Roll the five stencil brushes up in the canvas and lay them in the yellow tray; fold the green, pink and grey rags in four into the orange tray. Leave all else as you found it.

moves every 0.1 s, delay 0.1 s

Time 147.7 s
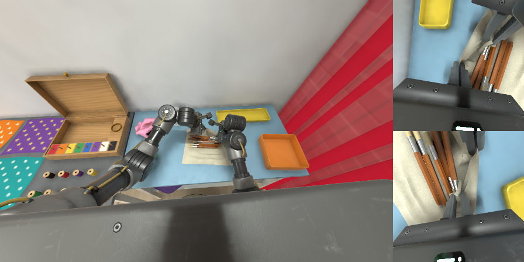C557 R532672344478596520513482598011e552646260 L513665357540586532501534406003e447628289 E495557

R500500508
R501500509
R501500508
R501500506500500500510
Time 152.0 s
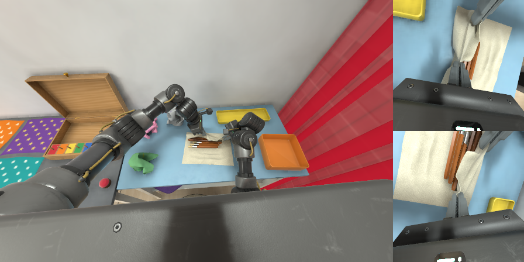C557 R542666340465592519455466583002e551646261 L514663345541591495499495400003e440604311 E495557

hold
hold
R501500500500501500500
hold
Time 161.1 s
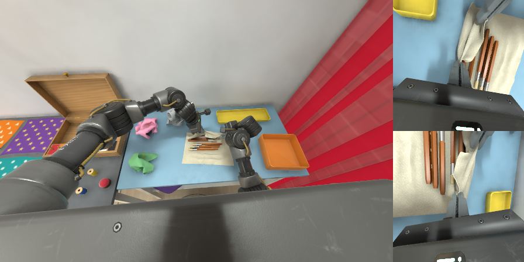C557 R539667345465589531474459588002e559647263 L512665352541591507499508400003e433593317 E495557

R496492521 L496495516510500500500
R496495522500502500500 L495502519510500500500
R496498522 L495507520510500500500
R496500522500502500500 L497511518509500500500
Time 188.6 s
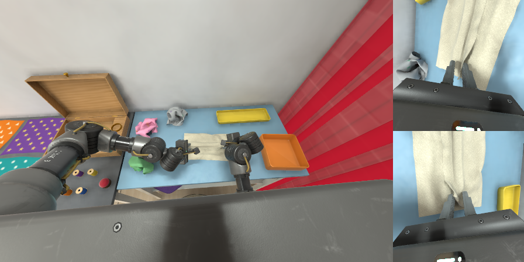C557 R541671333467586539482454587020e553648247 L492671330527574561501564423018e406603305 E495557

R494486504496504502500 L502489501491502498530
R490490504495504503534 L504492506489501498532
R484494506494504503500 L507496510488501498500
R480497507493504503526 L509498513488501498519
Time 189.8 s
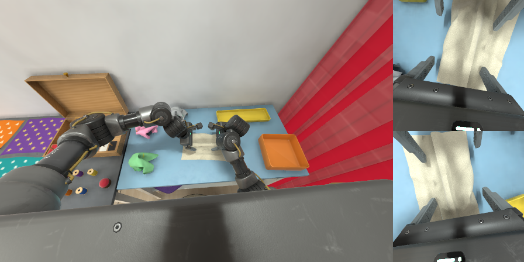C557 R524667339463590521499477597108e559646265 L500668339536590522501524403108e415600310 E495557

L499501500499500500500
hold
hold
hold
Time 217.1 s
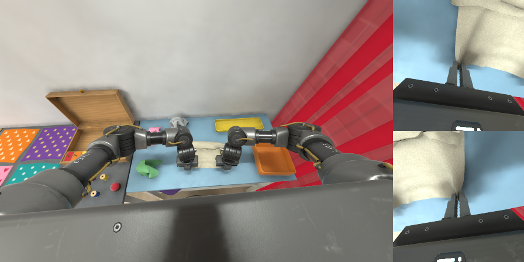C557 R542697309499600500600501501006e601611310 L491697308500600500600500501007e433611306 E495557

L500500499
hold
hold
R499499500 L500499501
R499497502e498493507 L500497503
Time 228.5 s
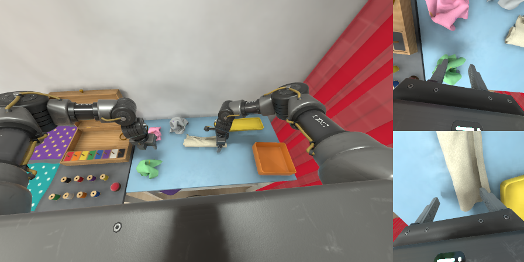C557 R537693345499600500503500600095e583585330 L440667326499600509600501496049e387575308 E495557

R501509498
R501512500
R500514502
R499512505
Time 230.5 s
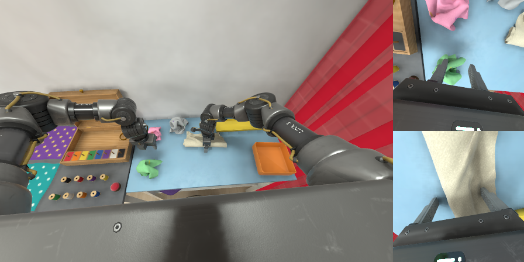C557 R517701349499600499504501600099e560594327 L440667326499600509600501496049e387575308 E495557

R484500500
R484499501
R485500501
R484500502
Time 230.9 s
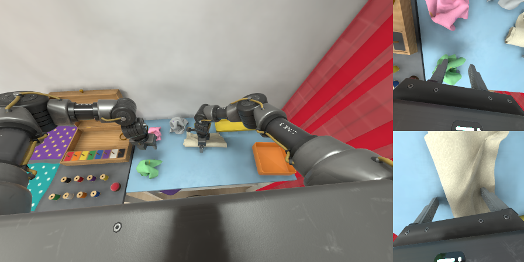C557 R510701349499600499503501600099e553594327 L440668326499600509600501496049e387575308 E495557

R484500501
R484499501
R485500502
R484500501
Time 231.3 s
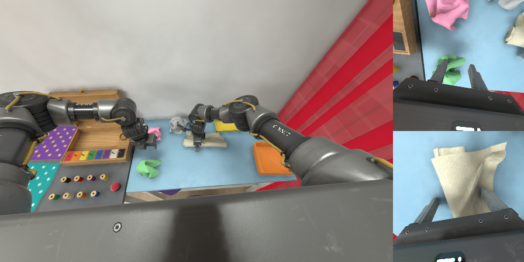C557 R503701350499600500504501600099e545595325 L440668326499600509600501496049e387575308 E495557

R484500501
R484500502
R485500502
R488499501
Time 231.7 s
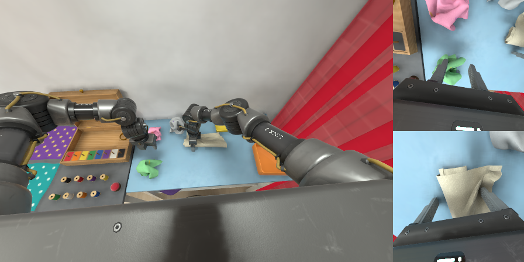C557 R497701351499600499504501600099e537596321 L440668326499600509600501496049e387575308 E495557

R492499500
R496500500
hold
hold
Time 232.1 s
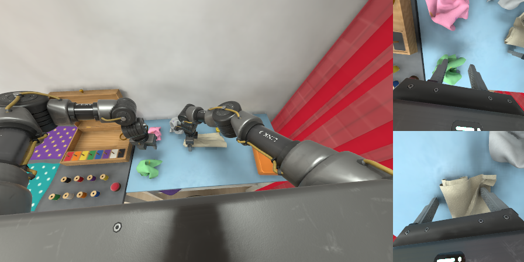C557 R493701351499600499504501600099e532596319 L440668326499600509600501496049e387575308 E495557

hold
R503499500
R506499500500500500496
R512498500
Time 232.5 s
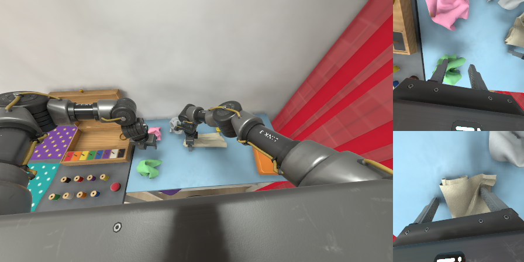C557 R494701351500600500503500600099e532596319 L440668326499600509600501496049e387575308 E495557

R516498500500500500493
R520498500
R519499499500500500497
R519499499
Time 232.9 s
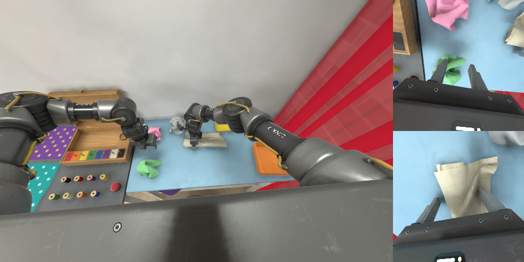C557 R500700351500600500504500600089e541595323 L440668326499600509600501496049e387575307 E495557

R518500499500500500496
R518500500
R518500499e516496506
R515500500
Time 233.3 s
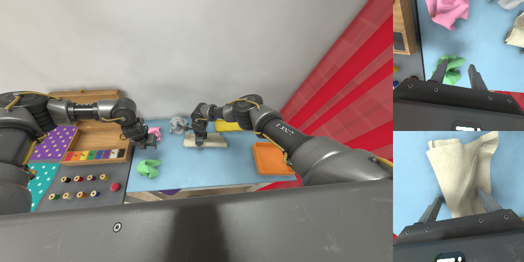C557 R508700351500600500504500600085e550594326 L440668326499600509600501496049e387575308 E495557

R510500500
hold
R501500500
hold
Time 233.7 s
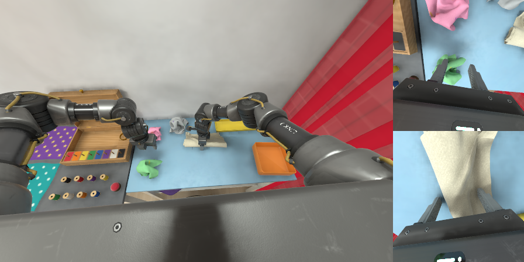C557 R511700351500600500503500600085e554593327 L440668326499600509600501496049e387575308 E495557

R501500499500500500488
hold
hold
R500500500
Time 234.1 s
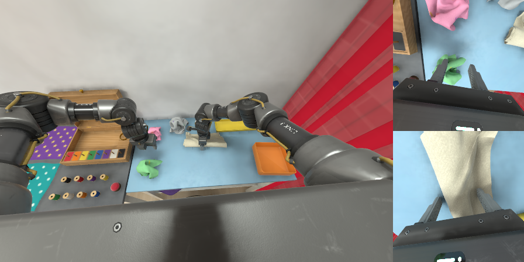C557 R512701350500600500503500600076e554593327 L440668326499600509600501496049e387575307 E495557

hold
hold
R500500500500500500490
hold
R500500500500500500492
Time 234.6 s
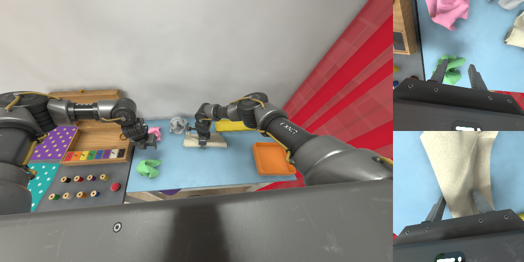C557 R512701350500600500503500600063e554593327 L440668326499600509600501496049e387575308 E495557

hold
hold
hold
R500500500500500500490
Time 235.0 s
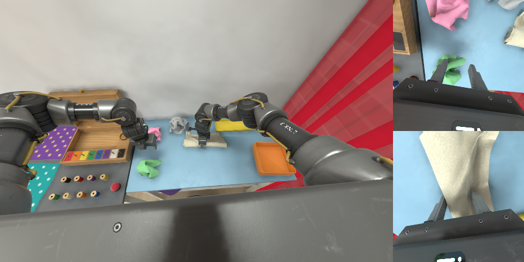C557 R512701350500600500503500600055e554593327 L440668326499600509600501496049e387575308 E495557

R500500500500500500490
R500500499500500500503
hold
R500500500
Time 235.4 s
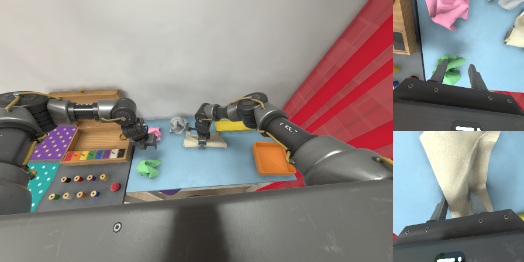C557 R512701350500600500503500600049e554593327 L440668326499600509600501496049e387575307 E495557

R500500500500500500490
R500500500500500500490
R500500500500500500490
hold
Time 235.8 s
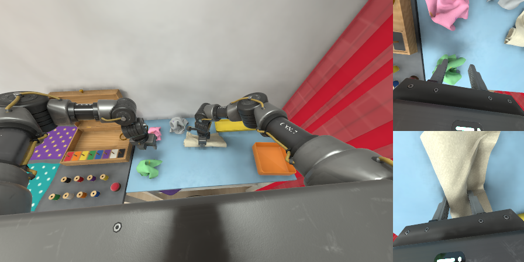C557 R512701350500600500504500600039e554593327 L440668326499600509600501496049e387575308 E495557

R500500500500500500497
hold
hold
hold
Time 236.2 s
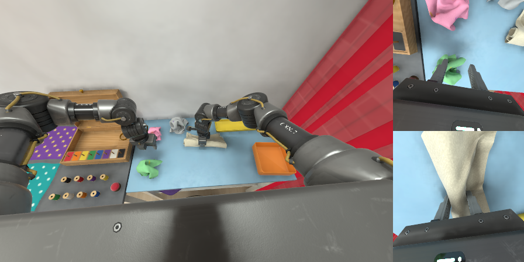C557 R512701350500600500504500600036e554593327 L440668326499600509600501496049e387575308 E495557

hold
hold
hold
hold
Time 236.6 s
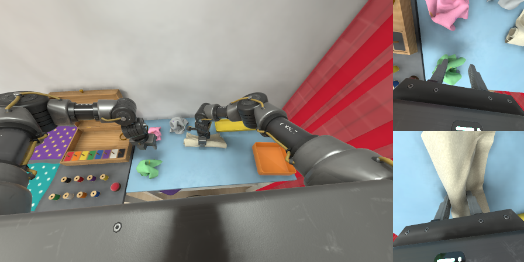C557 R512701350500600500504500600036e554593327 L440668326499600509600501496049e387575308 E495557

hold
hold
hold
hold
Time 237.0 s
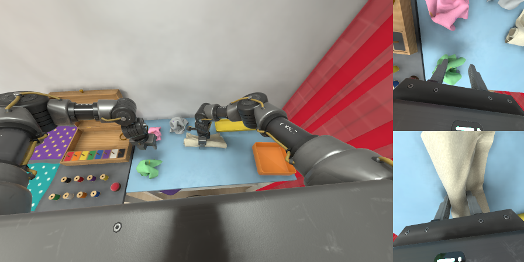C557 R512701350500600500504500600036e554593327 L440668326499600509600501496049e387575308 E495557

hold
hold
hold
hold
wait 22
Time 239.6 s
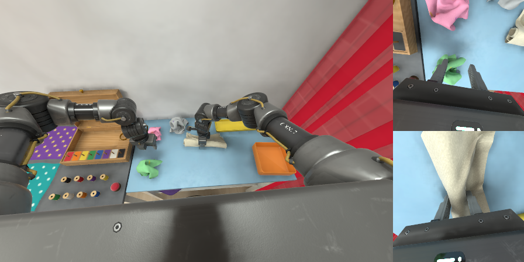C557 R512701350500600500504500600036e554593327 L440668326499600509600501496049e387575308 E495557

hold
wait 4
R500500500500500500492
hold
hold
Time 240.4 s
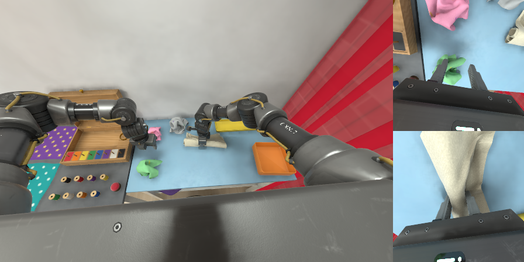C557 R512701350500600500504500600031e554593327 L440668326499600509600501496049e387575308 E495557

R501501500500500500490
R501501500500500500490 L500500500
hold
hold
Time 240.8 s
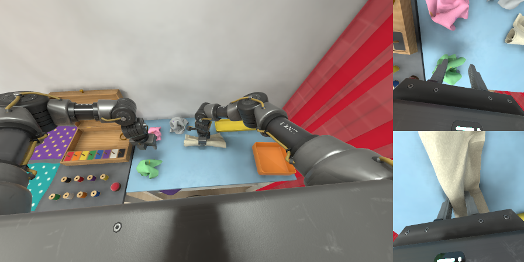C557 R512700351500600499503501600028e554593328 L440668326499600509600501496049e387575308 E495557

hold
hold
R500500500
hold
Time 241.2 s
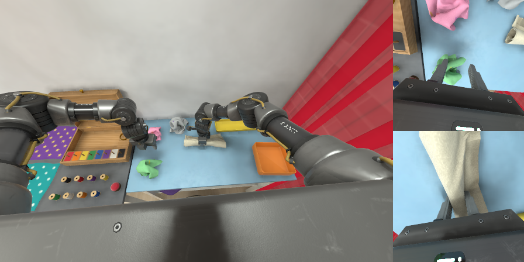C557 R512700351500600500504500600029e554593327 L440668326499600509600501496049e387575308 E495557

hold
hold
hold
hold
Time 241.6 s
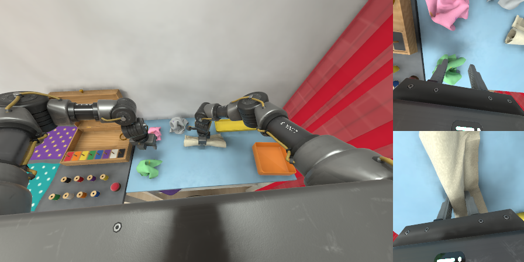C557 R512700351500600500504500600028e554593327 L440668326499600509600501496049e387575308 E495557

hold
hold
hold
hold
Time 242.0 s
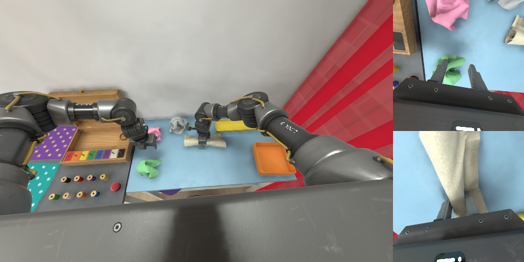C557 R512700351500600500504500600028e554593327 L440668326499600509600501496049e387575308 E495557

hold
hold
hold
hold
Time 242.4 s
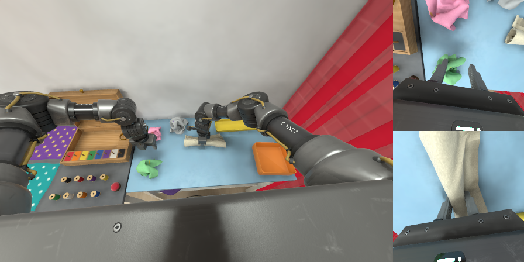C557 R512700351500600500504500600028e554593327 L440668326499600509600501496049e387575308 E495557

hold
hold
hold
hold
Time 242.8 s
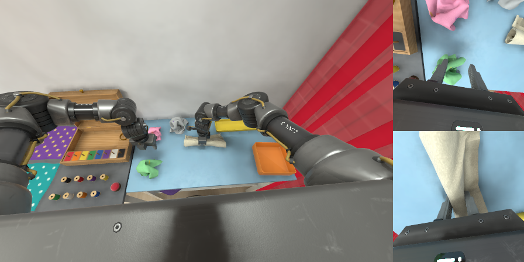C557 R512700351500600500504500600028e554593327 L440668326499600509600501496049e387575308 E495557

hold
hold
hold
hold
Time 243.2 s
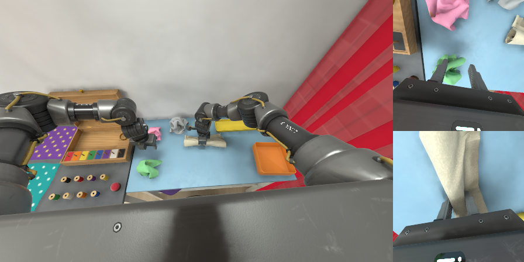C557 R512700351500600500504500600028e554593327 L440668326499600509600501496049e387575308 E495557

R500500500500500500509
R500498500
R500495500
R500491500
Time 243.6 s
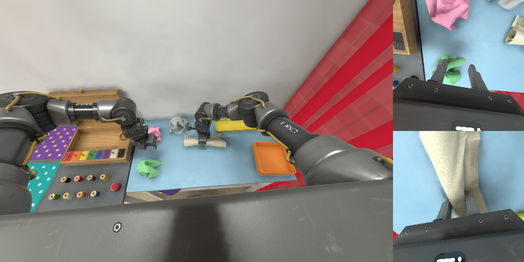C557 R512699351500600500504500600029e554593327 L440668326499600509600501496049e387575307 E495557

R501488499
R501487499500500500490
R500488500
R500490500
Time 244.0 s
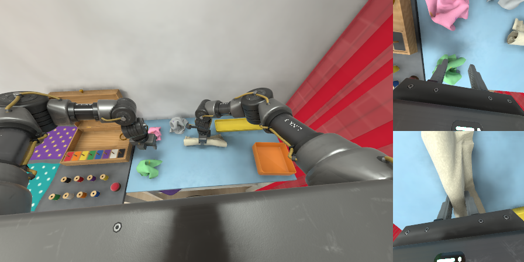C557 R512695350500600500503500600028e557590329 L440668326499600509600501496049e387575308 E495557

R500494500
R500498500500500500507
hold
hold
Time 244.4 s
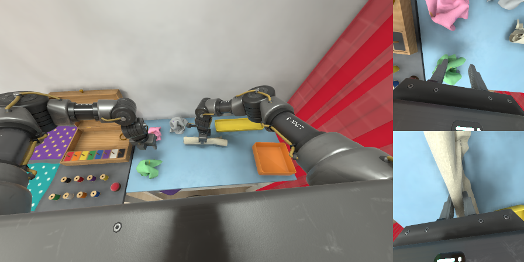C557 R512693350500600500504500600020e558588330 L440668326499600509600501496049e387575307 E495557

hold
hold
hold
hold
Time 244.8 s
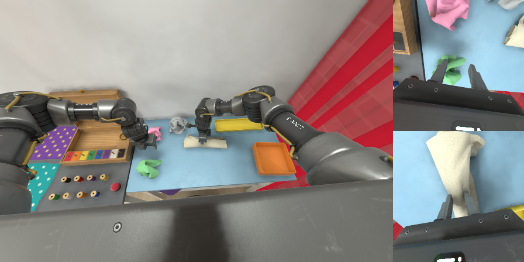C557 R512693350500600500504500600028e558588330 L440668326499600509600501496049e387575308 E495557

hold
hold
hold
hold
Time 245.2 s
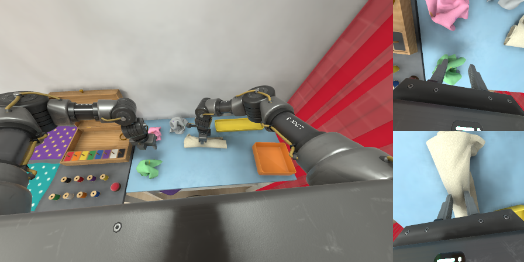C557 R512693350500600500504500600028e558588330 L440668326499600509600501496049e387575307 E495557

hold
hold
hold
R500500500500500500472
hold
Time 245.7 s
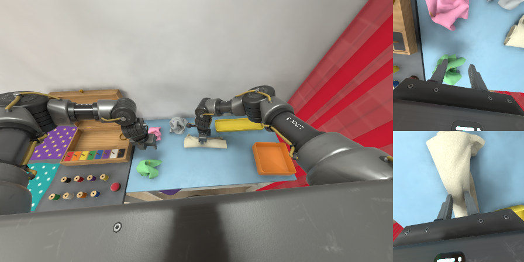C557 R512693350500600500504500600028e558588330 L440668326499600509600501496049e387575307 E495557

hold
hold
hold
hold
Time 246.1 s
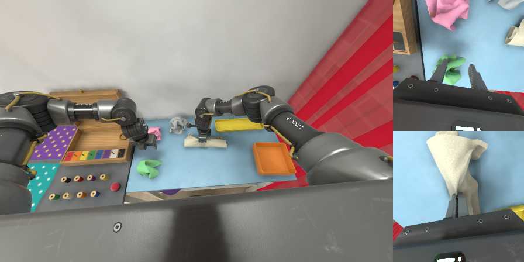C557 R512693351500600500504500600002e558588330 L440668326499600509600501496049e387575307 E495557

hold
R500499500
R500497500
R500493500
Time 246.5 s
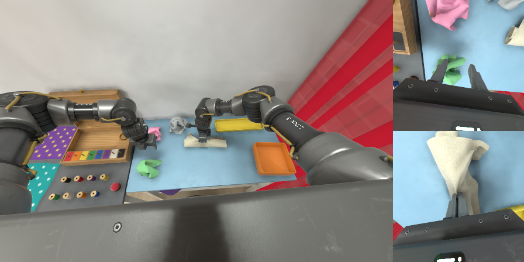C557 R512692350500600500504500600002e558588330 L440668326499600509600501496049e387575307 E495557

R500490500
R500489500
R501488500
R501488500
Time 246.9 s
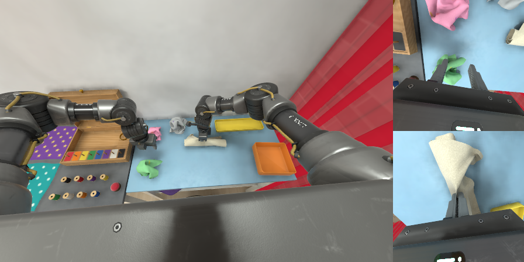C557 R512689351500600500504500600002e559586331 L440668326499600509600501496049e387575307 E495557

R500489500
R500492499
R500495499
hold
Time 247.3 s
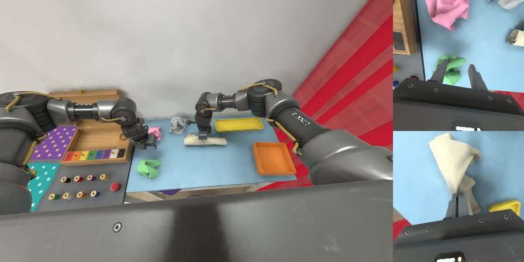C557 R512685350500600500504500600002e560583332 L440668326499600509600501496049e387575307 E495557

hold
hold
hold
hold
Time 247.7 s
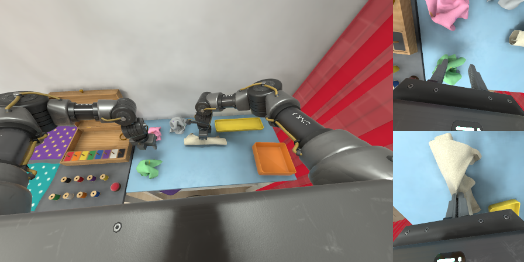C557 R512684350500600500504500600002e560583332 L440668326499600509600501496049e387575307 E495557

hold
R500501501
R500502502
R500505504500499500500
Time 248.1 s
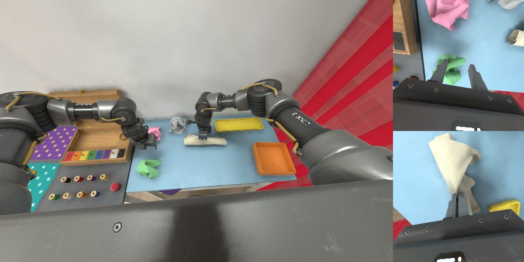C557 R512685351500600500504500600002e560583332 L440668326499600509600501496049e387575307 E495557

R501509506500498500500
R501511507500498500500
R500511506500498500500
R500510504
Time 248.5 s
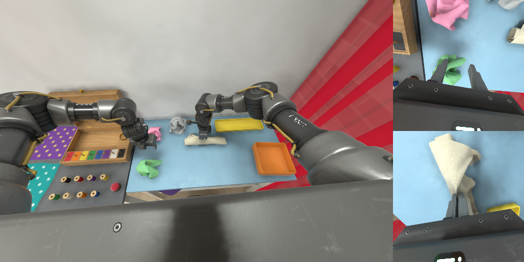C557 R512689353500600500501500600002e558585331 L440668326499600509600501496049e387575307 E495557

R500510501
R500510499500499500500
R500509499
R500506499501499500500
